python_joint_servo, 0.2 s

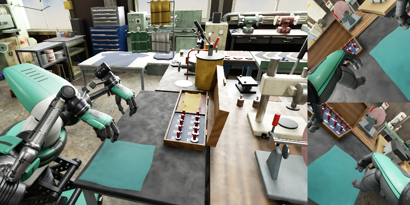R joints 140 45 -67 117 84 -104 67, 509 -107 137, 7 -1 -100, 100 2 7, 28, tips 15 25 124, 23 68 125, 6 68 125, -10 40 66, -22 39 60. L joints 129 40 -57 112 80 -104 54, 530 89 137, 6 -1 -100, -97 22 -6, 28, tips 15 -25 124, 24 -68 125, 6 -69 125, -10 -40 66, -22 -39 59. Torso joints 41. Base. Camera 796 -662 606, -16 87 -47, 99 16 -3
right.servo_j([2.450, 0.788, -1.175, 2.040, 1.466, -1.815, 1.176])
right.gripper.move(0.028)
right.move_thumb(0.015, 0.025, 0.124)
right.move_index(0.023, 0.068, 0.125)
right.move_middle(0.006, 0.068, 0.125)
right.move_ring(-0.010, 0.040, 0.066)
right.move_little(-0.022, 0.039, 0.060)
left.servo_j([2.257, 0.703, -0.996, 1.957, 1.390, -1.808, 0.949])
left.gripper.move(0.028)
left.move_thumb(0.015, -0.025, 0.124)
left.move_index(0.024, -0.068, 0.125)
left.move_middle(0.006, -0.069, 0.125)
left.move_ring(-0.010, -0.040, 0.066)
left.move_little(-0.022, -0.039, 0.059)
torso.move(0.041)
base.move(0.000, 0.000, 0.000)

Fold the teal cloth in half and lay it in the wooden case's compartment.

right.move_thumb(0.015, 0.026, 0.124)
right.move_index(0.024, 0.068, 0.126)
right.move_little(-0.021, 0.039, 0.059)
left.move_middle(0.006, -0.068, 0.125)
base.move(-0.003, -0.006, 0.000)
